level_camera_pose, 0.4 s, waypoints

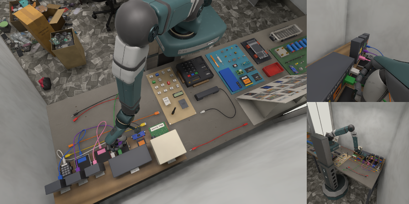R -139 779 71, 17 85 -49, -92 -4 -39, 0, tips 16 38 105, 19 53 107, 6 44 67. Base. Camera 1690, 3 93 38, 100 -3 0
R465695268517585451408496461000t500500500i500500500m500500500 B500500500

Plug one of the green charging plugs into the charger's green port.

R465694269517585451408496461012t502491501i498515500m500500507
